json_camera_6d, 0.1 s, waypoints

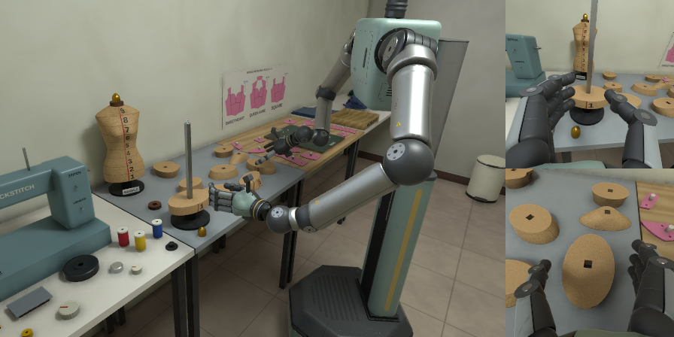R 53 -59 1607, -73 39 56, 39 -44 81, 123, tips 0 -71 145, 23 70 146, 0 70 147, -23 70 147. L -99 66 1045, -75 -31 59, 66 -27 70, 45, tips 0 32 145, 23 -30 146, 0 -31 146, -23 -30 146. Base. Camera 674, 5 -91 -41
{"right": {"position": [0.053, -0.059, 1.607], "rotation": [-0.559, -0.811, -0.170, 0.391, -0.439, 0.809], "gripper": 0.123, "thumb": [0.000, -0.071, 0.145], "index": [0.023, 0.070, 0.146], "middle": [0.000, 0.070, 0.147], "ring": [-0.023, 0.070, 0.147]}, "left": {"position": [-0.099, 0.066, 1.045], "rotation": [0.055, -0.913, -0.405, 0.664, -0.270, 0.697], "gripper": 0.045, "thumb": [0.000, 0.032, 0.145], "index": [0.023, -0.030, 0.146], "middle": [0.000, -0.031, 0.146], "ring": [-0.023, -0.030, 0.146]}, "base": [0.000, 0.000, 0.000]}

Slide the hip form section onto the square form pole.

{"right": {"position": [0.043, -0.053, 1.616], "rotation": [-0.564, -0.807, -0.173, 0.381, -0.441, 0.813], "gripper": 0.119, "thumb": [0.000, -0.069, 0.145], "index": [0.023, 0.068, 0.147], "middle": [0.000, 0.068, 0.147], "ring": [-0.023, 0.068, 0.147]}, "left": {"position": [-0.100, 0.065, 1.044], "rotation": [0.055, -0.913, -0.404, 0.664, -0.269, 0.698], "gripper": 0.045, "thumb": [0.000, 0.032, 0.145], "index": [0.023, -0.029, 0.147], "middle": [0.000, -0.030, 0.147], "ring": [-0.023, -0.030, 0.147]}, "base": [0.000, 0.000, 0.001]}
